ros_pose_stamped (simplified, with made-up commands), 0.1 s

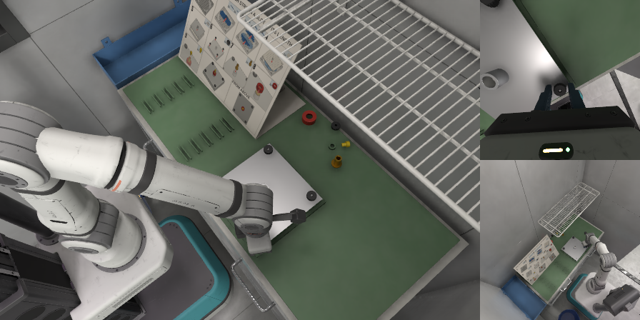R 362 -257 60, 0 0 -100, -48 -88 0, 32. Base. Camera 262 -434 868, 21 41 -89, 80 -60 -9
pose: {position: {x: 0.3620, y: -0.2566, z: 0.0595}, orientation: {x: -0.969, y: 0.247, z: -0.002, w: 0.001}}
gripper: {position: 0.0322}
base: {forward: 0.0000, left: 0.0000, turn_left: 0.000}

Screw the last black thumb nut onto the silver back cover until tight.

pose: {position: {x: 0.3620, y: -0.2566, z: 0.0635}, orientation: {x: -0.969, y: 0.247, z: -0.002, w: 0.001}}
